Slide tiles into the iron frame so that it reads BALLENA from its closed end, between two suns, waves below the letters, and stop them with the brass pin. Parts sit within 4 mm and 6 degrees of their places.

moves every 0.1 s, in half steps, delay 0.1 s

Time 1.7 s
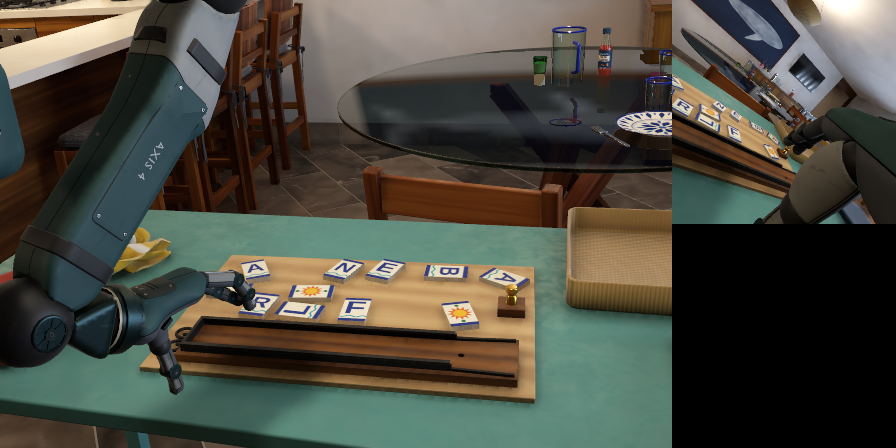C523 R453610431528588539558452566096t515488623i521606624m504606625e464514438

hold
Rm500498500
Ri498500500m500481499
Ri496500500m500456485
Ri495500500m501444462
Rm502458456
Ri498500500m502481468
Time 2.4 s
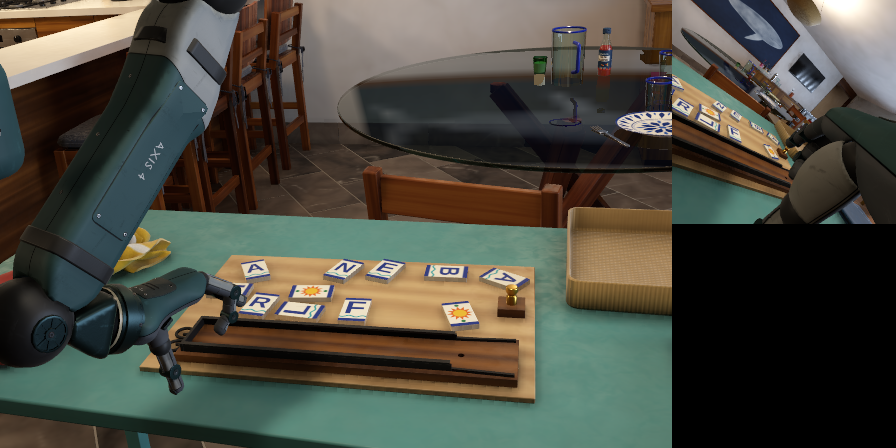C523 R453610431528588539558452566074t515488623i517605624m505548592e464514438

hold
Rm501498493
Rm500500495
B505500500
B516500500
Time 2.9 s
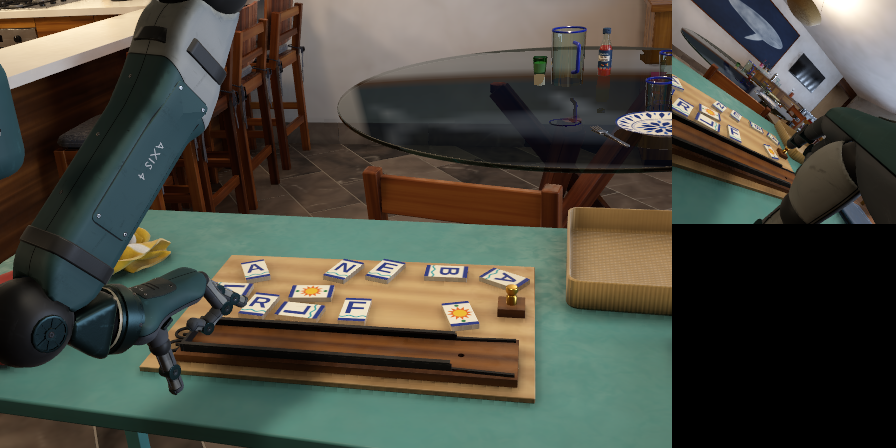C523 R453610431528588539558452566072t515488623i516605624m506544575e464514438

B531500500
B545500500
B554500500
B558500500
B557500500
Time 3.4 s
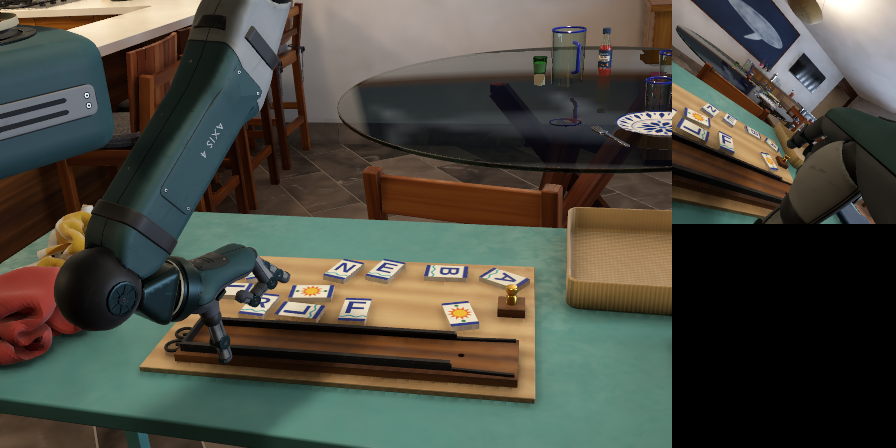C523 R469611449528588538558452566072t515488623i516605624m506544574e479514456

B550500500
B538500500
B523500500
hold
hold
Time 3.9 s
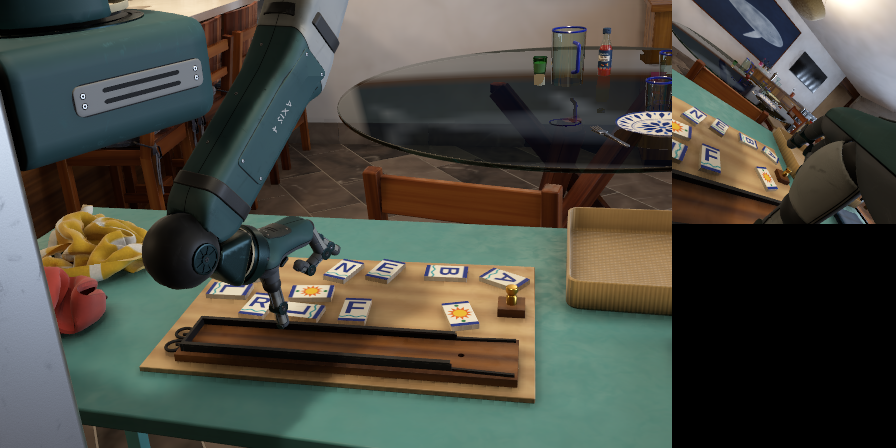C523 R480611462528588538559453566072t515488623i516605624m506544574e491514469

hold
hold
hold
R515504512492498497500
R532508526483494493500
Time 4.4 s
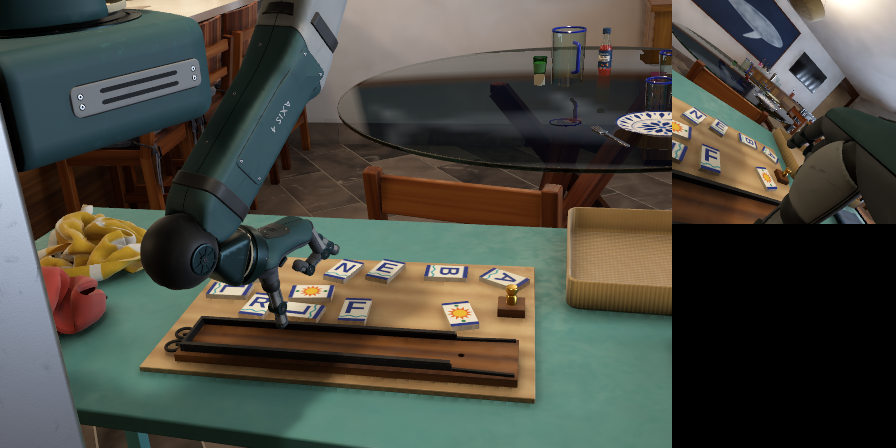C523 R481611463529588537558453567072t515488623i516605624m506544574e491513469

R555514544471488488500t500507502i500493502m500500499
R573520557463484486500t500504501i499496501m500499500
R585524563459480483500t500504501i499497501m500499500
R589524566458478481500t500505501i500495501
R589522566460476480500t500512502i500488502m500500497
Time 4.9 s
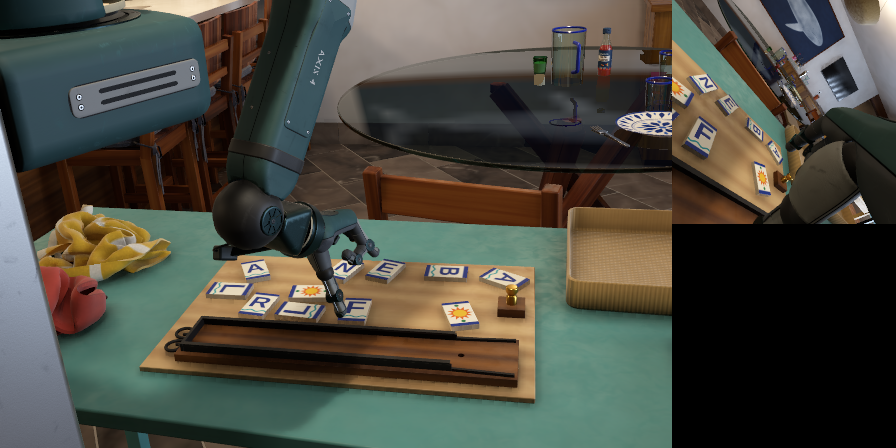C523 R500617476538592513540471587064t515493624i515600625m506543574e494494469

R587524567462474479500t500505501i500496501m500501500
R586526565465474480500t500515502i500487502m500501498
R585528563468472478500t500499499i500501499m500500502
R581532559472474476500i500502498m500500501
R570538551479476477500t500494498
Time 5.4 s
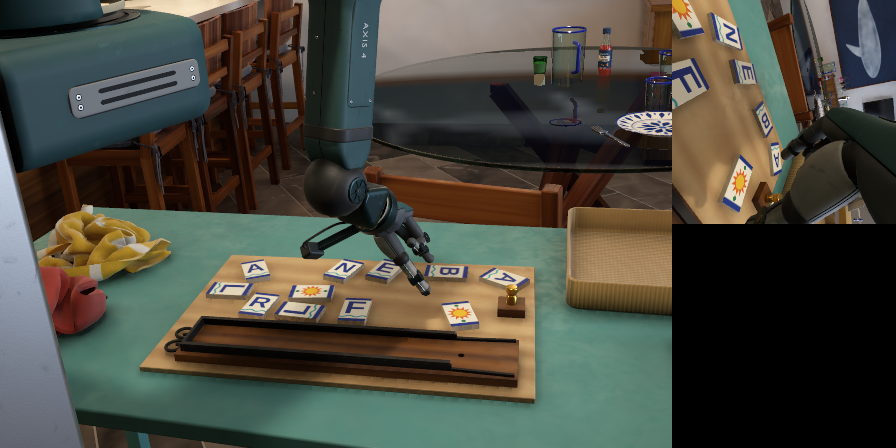C523 R524624493555583497514495599050t515502626i515591626m506543574e496491467

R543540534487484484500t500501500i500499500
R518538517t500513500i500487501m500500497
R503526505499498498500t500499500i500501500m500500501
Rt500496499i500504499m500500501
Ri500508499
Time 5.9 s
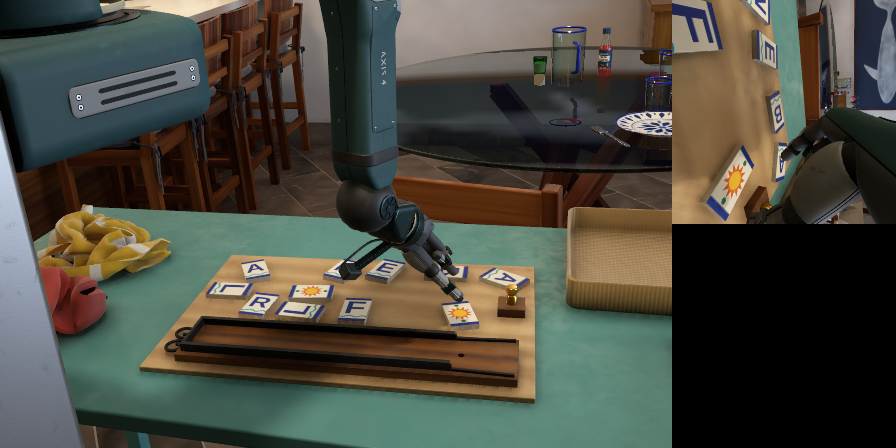C523 R530632497562579496506500600049t515503625i515591626m506543574e496500467

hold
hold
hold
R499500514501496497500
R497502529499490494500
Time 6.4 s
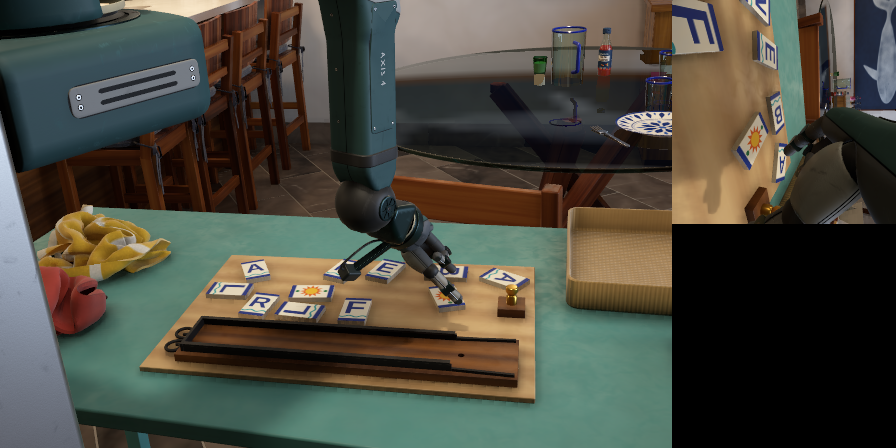C523 R530632499562578497505500600054t515500624i515594625m506544574e495500467

R495516541500486491500
R493528547501486488500
R494534532501490493500
R498530513
R497518504
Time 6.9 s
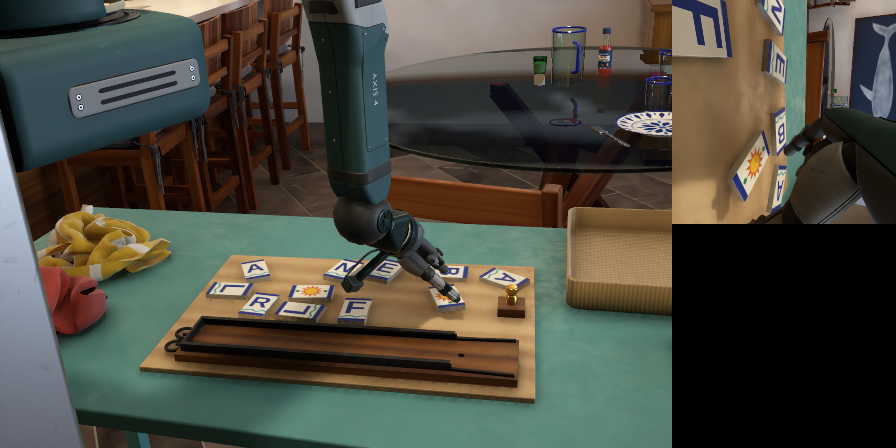C523 R529638507567574502496500600054t515500624i515594625m506544574e492509469

hold
hold
hold
R497510508501500502500
R497520515500500504500
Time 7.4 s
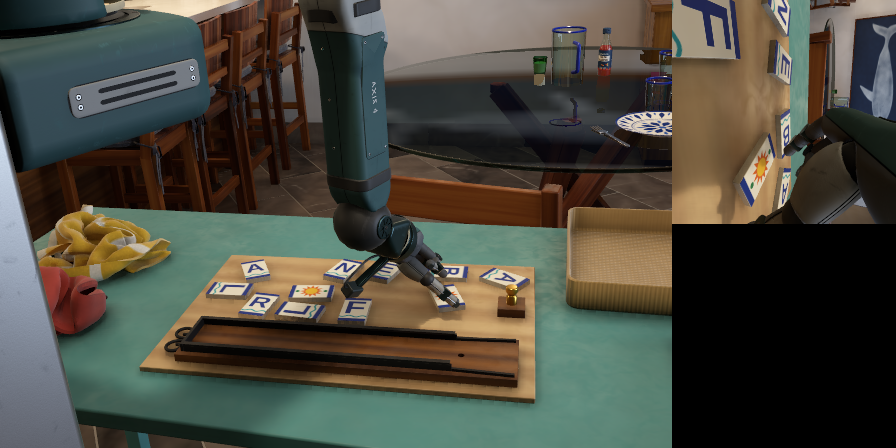C523 R529639508567574503496500600054t515500624i515594625m506544574e491510469

R498522513500500504500
R498518505
R497518499
R500514500
hold
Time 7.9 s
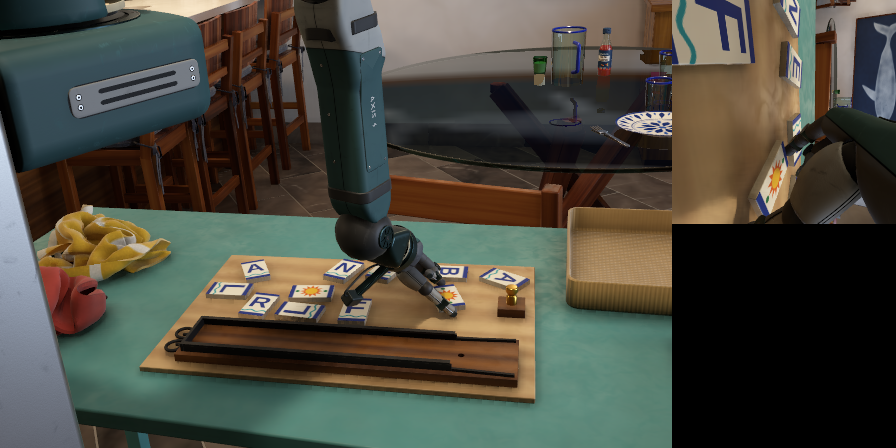C523 R529645509565576503496500600055t515500624i515594625m506544574e490515469

hold
hold
Rt500512500i500488500
hold
Rt500505500i500498500
Rt501503500i501498500m500500498
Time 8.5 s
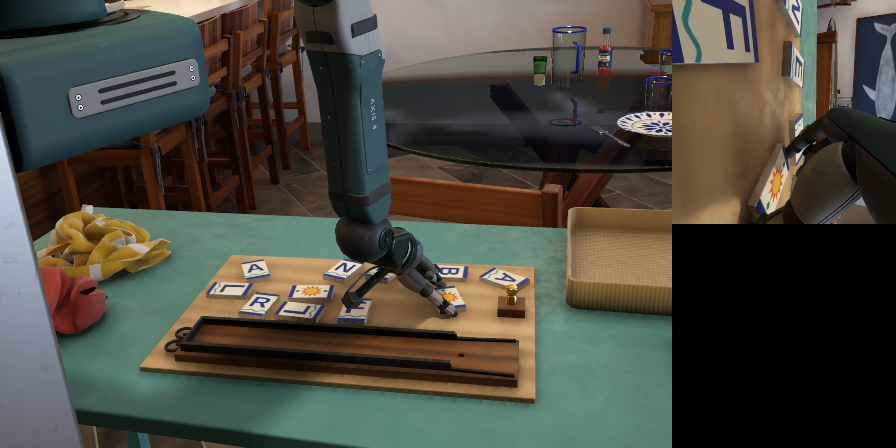C523 R529645509565576502496500600045t514506624i514588625m506544574e490515469

R500490500m500500497
R500470496t502504500i501495500m500500497
R509458475500504500500t500505500i500495500m500500497
R521462441500512500500m500500497
R530476412500516500500t499506500i500495500m500500497
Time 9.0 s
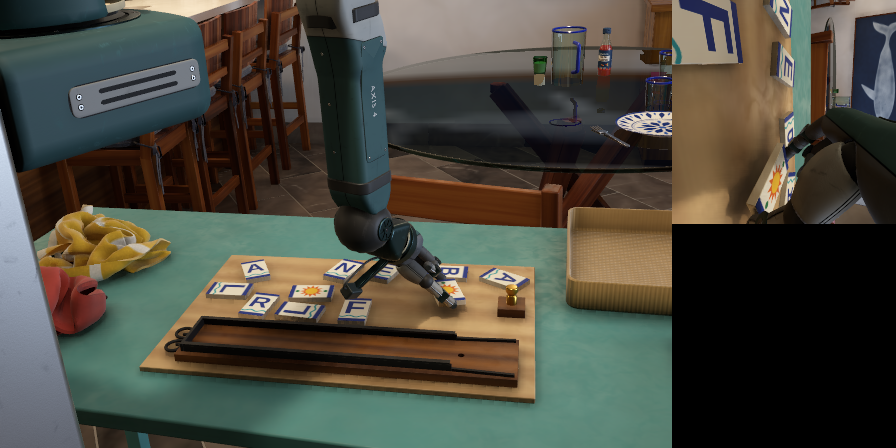C523 R530639506566575501499500600045t515506624i515588625m506544571e493508468

R534490398499520498500m500500497
R537500395499522498500
R539500394499522498500
R537500395499522498500
R536500397499522498500
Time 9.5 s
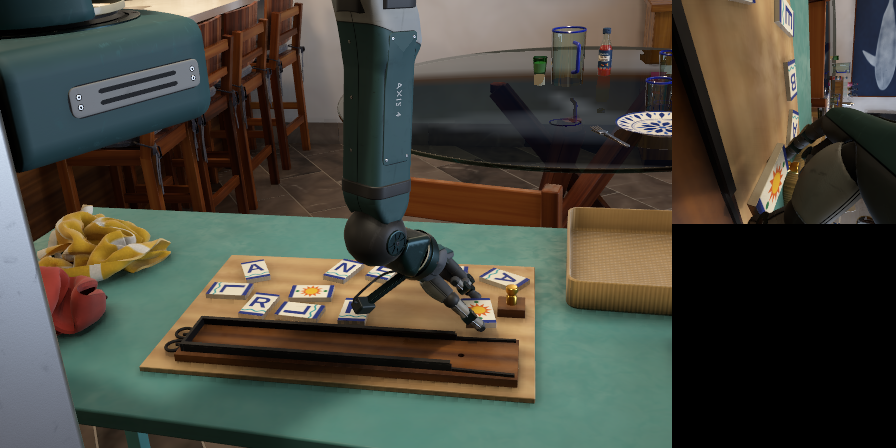C523 R538637479565575489517500599045t514506624i515588625m506544567e505506456

R532500411499520498500
R524500433499516498500
R516500458499510498500
hold
hold
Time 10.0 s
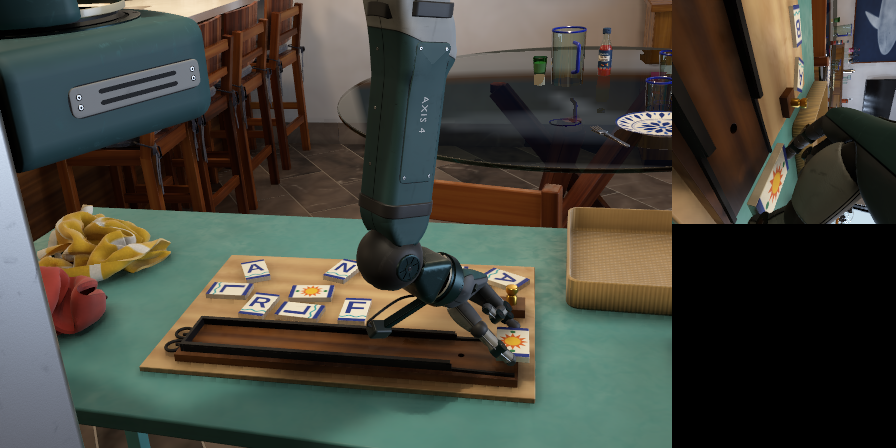C523 R544637462564574480530500595045t514506624i515588625m506544567e511507447

hold
R496510502498496496500
R491520505498494492500
R483520507499494494500
R477514508500496500500
